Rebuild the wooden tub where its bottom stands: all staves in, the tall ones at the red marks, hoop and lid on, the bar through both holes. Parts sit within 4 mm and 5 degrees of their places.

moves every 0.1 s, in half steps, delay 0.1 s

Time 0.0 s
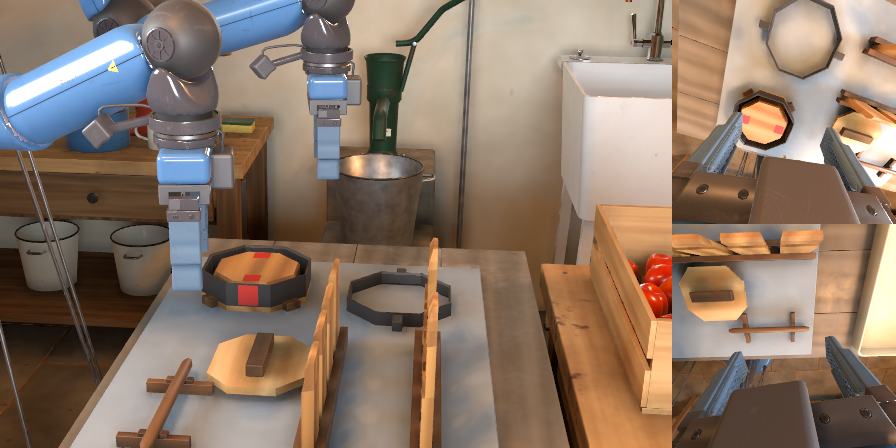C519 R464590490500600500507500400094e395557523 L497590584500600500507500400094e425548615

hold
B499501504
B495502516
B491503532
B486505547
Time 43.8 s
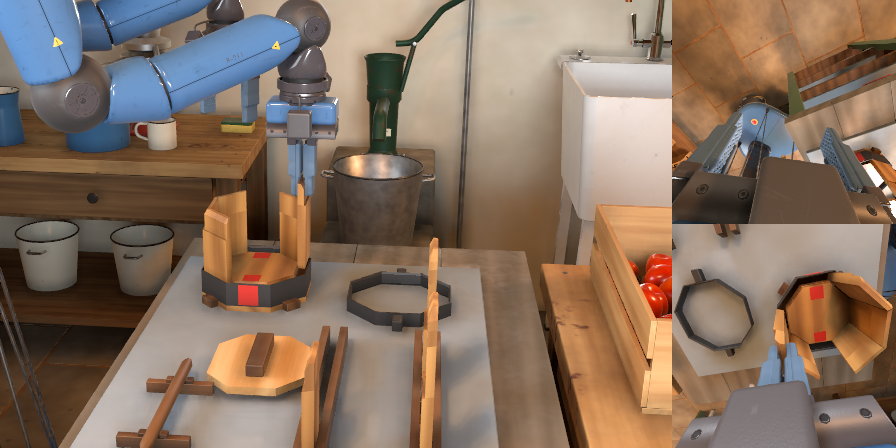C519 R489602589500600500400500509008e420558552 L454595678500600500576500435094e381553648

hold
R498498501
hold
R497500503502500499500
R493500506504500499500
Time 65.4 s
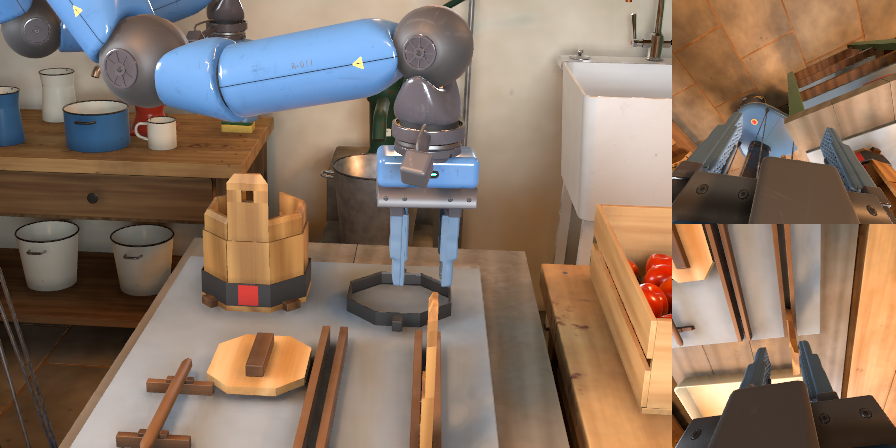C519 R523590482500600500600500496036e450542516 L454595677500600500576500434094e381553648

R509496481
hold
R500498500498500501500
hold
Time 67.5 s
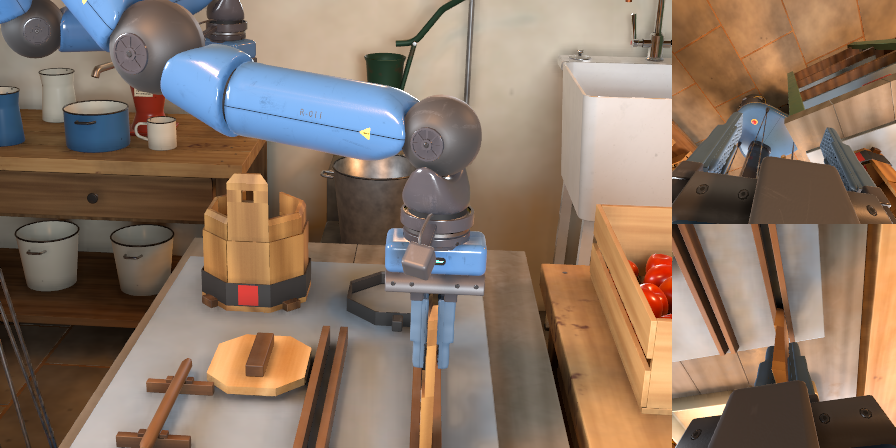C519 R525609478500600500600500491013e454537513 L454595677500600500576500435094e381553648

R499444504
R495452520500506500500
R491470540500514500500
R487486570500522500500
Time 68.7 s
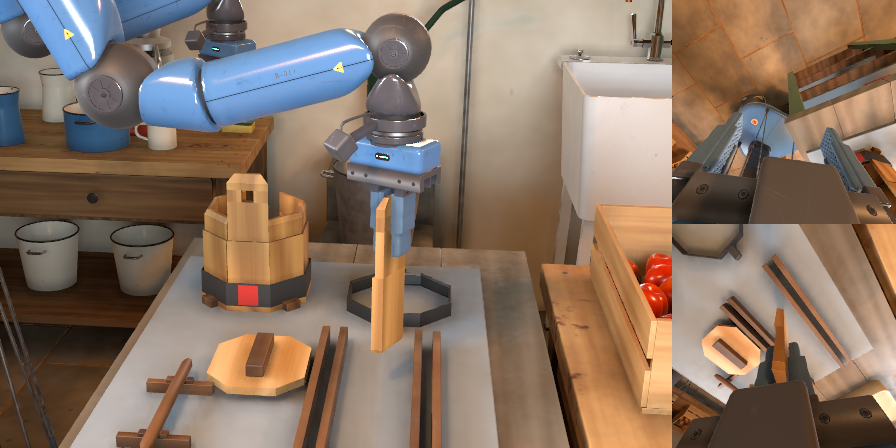C519 R516598526501600499581499442013e438553535 L454595677500600500576500435094e381553648

R478500621502540499500
R478498621502540499500
R476498621502540499500
R478498621500540500500
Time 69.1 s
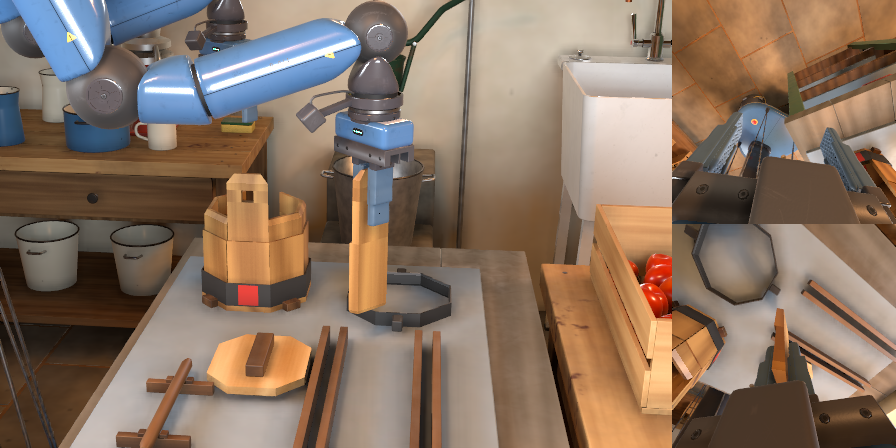C519 R511598552500600500561499420013e433555544 L454595677500600500576500435094e381553648

R479500623500540500500
R479500623502538499500
R475498622502538501500
R468498620502540501500
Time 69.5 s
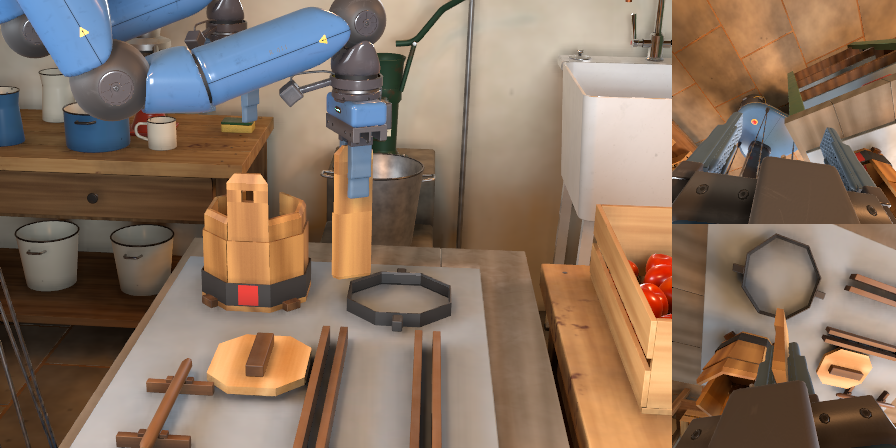C519 R507598579501600499535499406013e432554553 L454595677500600500576500434094e381553648

R460498615502538499500
R447500605500534500500
R437498591500530500500
R429498564502524499500
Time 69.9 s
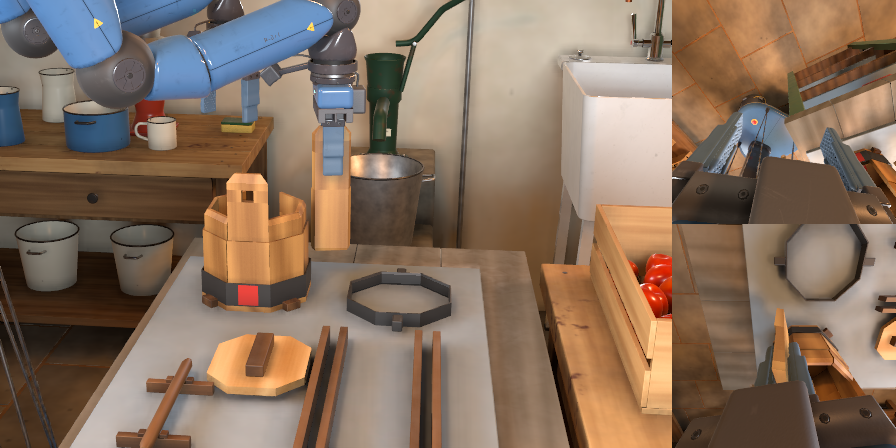C519 R498598604500600499507499400013e431552562 L454596677500600500576500435094e381553648

R424498539502518499500
R424500511501512502500
R431498493501508502500
R452498485
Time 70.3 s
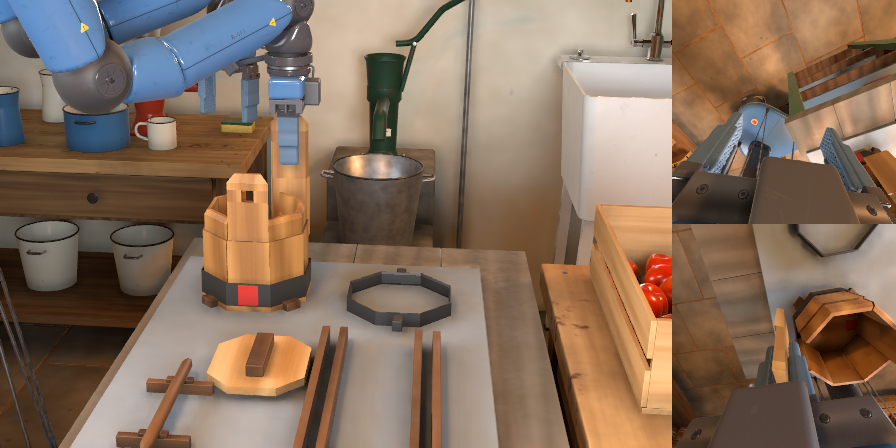C519 R481598614500600500493500400013e423555562 L454596678500600500576500435094e381553648

R472500483500502500500
R489500491
R497500497
hold
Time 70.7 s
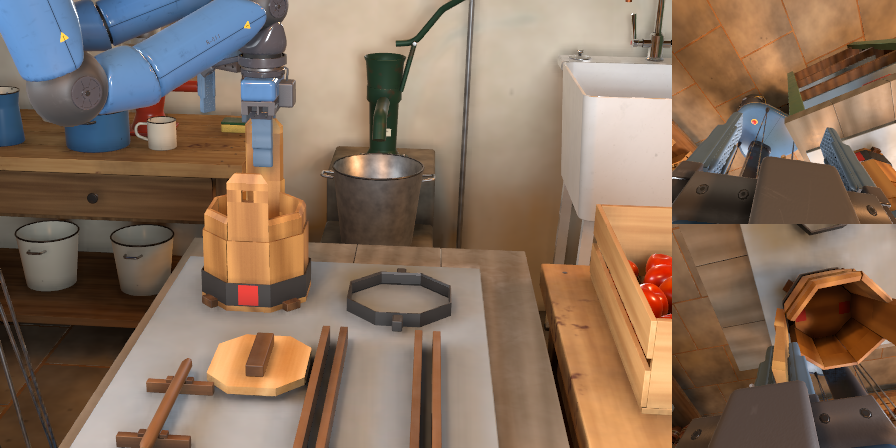C519 R474598611500600500490500400013e417558558 L454595677500600500576500434094e381553648

hold
R500500492
R498500486
R498502484502500501500
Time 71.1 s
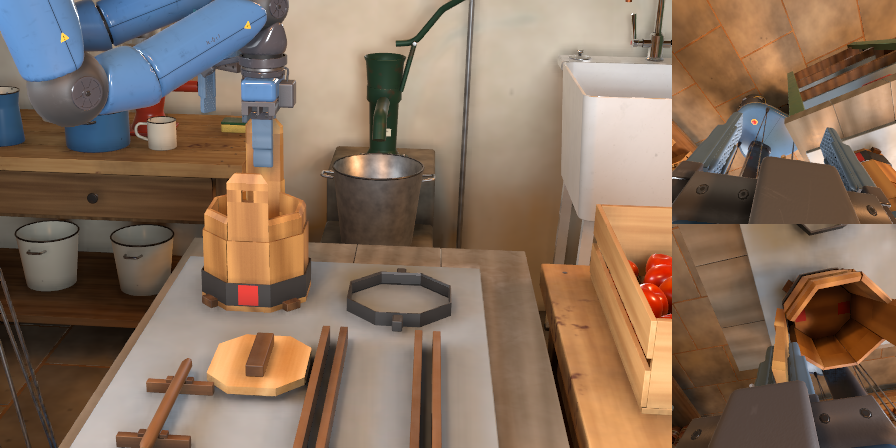C519 R474598611500600500490500400013e417558558 L454595678500600500576500435094e381553648

R498502486
R500506492500500500500
R501510496
R499520498
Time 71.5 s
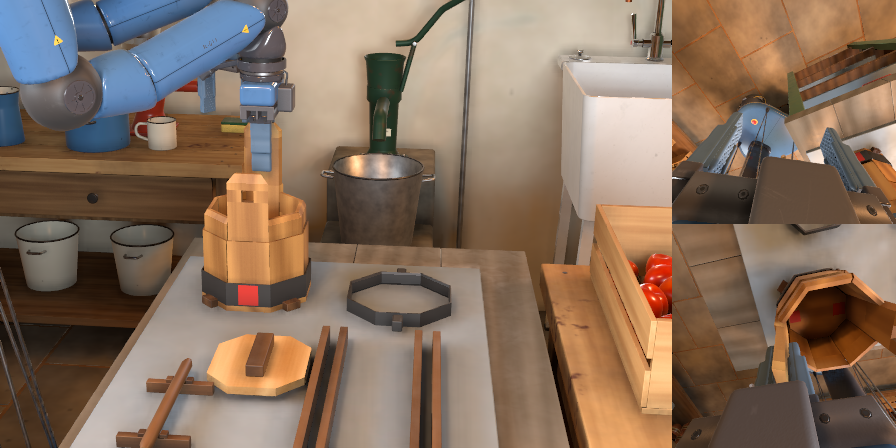C519 R474599608500600501490501400013e416559556 L454595677500600500576500435094e381553648

R500530500
R500534500
R498534501
R498526501
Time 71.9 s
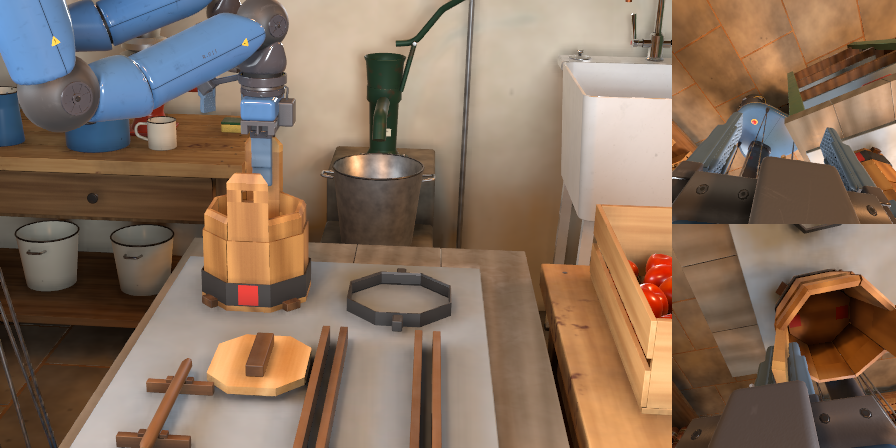C519 R474605608500600500491500400013e415559555 L454595677500600500576500434094e381553648

R500516500
R500506500
hold
hold
